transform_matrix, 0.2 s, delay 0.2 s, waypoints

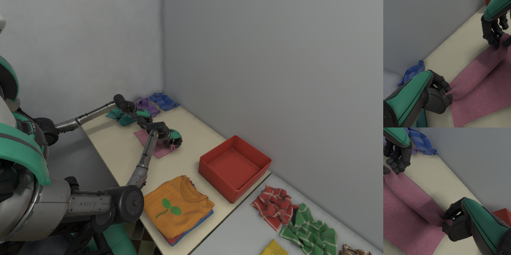R 556 32 28, 1 0 -100, 96 28 1, 5, tips 17 41 121, 21 60 124, 4 64 124, -12 62 122, -28 63 110. L 530 231 29, 0 0 -100, -100 4 0, 5, tips 17 -41 121, 21 -60 124, 4 -63 124, -12 -61 122, -27 -63 110. Base. Camera 166 -516 707, 54 55 -63, 76 -65 8
right matrix: -0.284 0.959 0.008 0.556 0.959 0.284 -0.001 0.032 -0.004 0.007 -1.000 0.028; gripper: 0.005; thumb: 0.017 0.041 0.121; index: 0.021 0.060 0.124; middle: 0.004 0.064 0.124; ring: -0.012 0.062 0.122; little: -0.028 0.063 0.110
left matrix: -0.042 -0.999 -0.003 0.530 -0.999 0.042 0.005 0.231 -0.005 0.003 -1.000 0.029; gripper: 0.005; thumb: 0.017 -0.041 0.121; index: 0.021 -0.060 0.124; middle: 0.004 -0.063 0.124; ring: -0.012 -0.061 0.122; little: -0.027 -0.063 0.110
base: 0.000 0.000 0.000

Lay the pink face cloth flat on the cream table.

right matrix: -0.287 0.958 0.010 0.558 0.958 0.287 -0.001 0.033 -0.004 0.009 -1.000 0.027; gripper: 0.000; thumb: 0.017 0.049 0.119; index: 0.020 0.054 0.123; middle: 0.004 0.059 0.124; ring: -0.012 0.058 0.122; little: -0.028 0.059 0.109
left matrix: -0.043 -0.999 -0.002 0.532 -0.999 0.043 0.006 0.231 -0.006 0.003 -1.000 0.028; gripper: 0.000; thumb: 0.017 -0.049 0.119; index: 0.020 -0.052 0.122; middle: 0.004 -0.057 0.124; ring: -0.012 -0.057 0.122; little: -0.027 -0.058 0.110
base: 0.000 0.001 0.000
